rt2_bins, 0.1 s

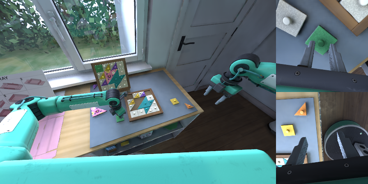R 432 -431 993, -1 0 -100, -92 -40 1, 60. L 436 114 813, 0 0 -100, -73 -68 0, 28. Base. Head -2 49. Camera 132 -4 1403, 66 -2 -75, -4 -100 0

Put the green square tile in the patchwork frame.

0 128 128 128 128 128 128 115 128 129 123 128 128 128 189 128 128 128 128 128
